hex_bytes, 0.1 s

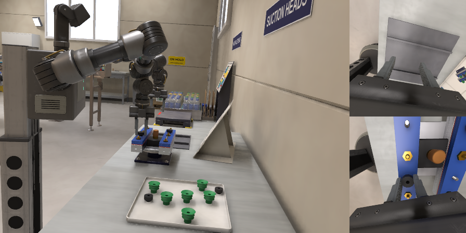R -132 320 1324, 1 100 0, 99 -1 13, 29. L -87 284 1797, 0 100 0, 100 0 -9, 61. Base. Camera 450, 1 18 98, 100 -7 0

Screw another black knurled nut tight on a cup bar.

8008008008047FDAD8FFF800800800800800800723800800800
